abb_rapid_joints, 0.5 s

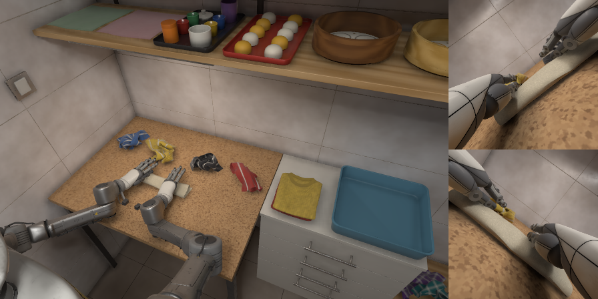R joints 53 4 -89 64 -17 -62 106, 684 159 782, 47 7 -88, 87 13 48, 36, tips 31 106 99, 29 152 108, 5 166 110, -19 156 106. L joints 14 42 -37 89 -18 -23 67, 685 311 781, 48 -7 -87, -86 13 -48, 35, tips 31 -107 98, 29 -152 108, 5 -166 110, -19 -157 105. Torso joints 749. Base. Camera 83 -433 1806, 64 33 -69, 41 -91 -5
T_ROB_R: MoveAbsJ [53.5,4.4,-89.0,63.9,-16.7,-62.4,105.8], vmax, fine, tool0;
T_ROB_R: g_MoveTo 36.4;
T_ROB_R: Set_thumb [30.9,106.4,99.0];
T_ROB_R: Set_index [28.7,152.3,108.2];
T_ROB_R: Set_middle [4.8,165.7,110.0];
T_ROB_R: Set_ring [-19.3,156.2,105.7];
T_ROB_L: MoveAbsJ [13.6,41.7,-37.2,88.5,-17.9,-23.0,67.3], vmax, fine, tool0;
T_ROB_L: g_MoveTo 35.5;
T_ROB_L: Set_thumb [31.2,-107.3,97.8];
T_ROB_L: Set_index [28.9,-152.4,108.0];
T_ROB_L: Set_middle [4.6,-165.5,110.1];
T_ROB_L: Set_ring [-18.9,-156.5,105.1];
Set_torso [748.8];
Set_base [0.0,0.0,0.0];

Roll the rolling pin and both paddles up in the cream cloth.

T_ROB_R: MoveAbsJ [54.0,3.6,-88.8,60.8,-16.2,-60.2,105.9], vmax, fine, tool0;
T_ROB_R: g_MoveTo 41.6;
T_ROB_R: Set_thumb [29.8,101.5,105.0];
T_ROB_R: Set_index [28.8,153.4,105.7];
T_ROB_R: Set_middle [4.7,165.5,109.7];
T_ROB_R: Set_ring [-19.4,156.3,105.5];
T_ROB_L: MoveAbsJ [15.4,41.3,-37.9,86.2,-16.7,-22.4,66.9], vmax, fine, tool0;
T_ROB_L: g_MoveTo 42.7;
T_ROB_L: Set_thumb [29.2,-100.1,106.1];
T_ROB_L: Set_index [29.3,-155.4,104.1];
T_ROB_L: Set_middle [4.5,-166.0,109.6];
T_ROB_L: Set_ring [-19.0,-156.6,105.0];
